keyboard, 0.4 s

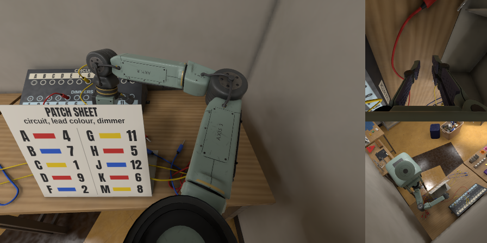R -285 420 367, -21 96 -18, 18 -15 -97, 28. Base. Head -2 47. Camera 1313, 0 73 68, 100 0 0

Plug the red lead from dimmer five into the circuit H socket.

> d12 r10 w4 k2 e1 j6
